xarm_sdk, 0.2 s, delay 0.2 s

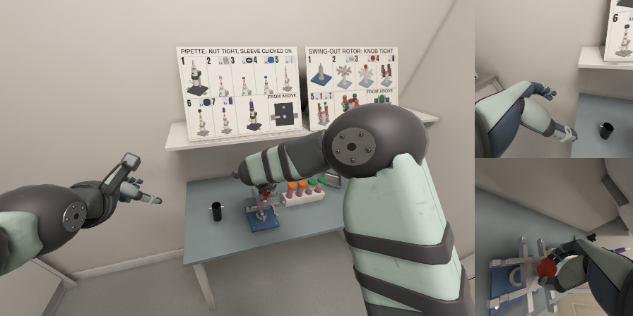R 524 -207 148, -1 1 -100, 65 -76 -1, 32, tips 11 16 105, 20 61 105, 5 60 105, -9 34 50. L 426 133 341, 43 -48 -77, -74 -67 0, 72, tips 12 3 105, 20 -81 105, 5 -81 105, -8 -34 56. Base. Head -12 35. Camera 139 -17 610, 80 -17 -58, -21 -98 0
right.set_servo_cartesian([524.2, -206.7, 147.7, -179.3, 0.2, 40.4])
right.set_gripper_position(335)
right.move_thumb(11.3, 16.2, 104.8)
right.move_index(20.1, 60.7, 105.3)
right.move_middle(4.7, 60.4, 104.9)
right.move_ring(-8.7, 34.3, 49.9)
left.set_servo_cartesian([425.5, 133.4, 341.4, 179.7, -39.9, -47.3])
left.set_gripper_position(758)
left.move_thumb(12.1, 3.3, 104.6)
left.move_index(19.9, -81.1, 105.5)
left.move_middle(5.4, -81.2, 105.4)
left.move_ring(-8.3, -34.0, 55.5)
base.move(0.0, 0.0, 0.0)
head.move(-12.0, 35.1)

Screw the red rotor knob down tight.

right.set_servo_cartesian([524.4, -206.2, 147.9, -179.7, 0.3, 63.6])
right.set_gripper_position(365)
right.move_thumb(12.3, 15.2, 104.7)
right.move_index(20.1, 62.9, 105.3)
right.move_middle(4.9, 62.5, 105.2)
right.move_ring(-8.7, 34.3, 50.4)
left.set_servo_cartesian([425.3, 133.5, 341.6, 179.6, -39.9, -47.4])
left.move_thumb(12.2, 3.3, 104.6)
left.move_index(19.9, -81.1, 105.4)
left.move_middle(5.4, -81.4, 105.4)
left.move_ring(-8.3, -34.0, 55.6)
head.move(-12.1, 35.2)
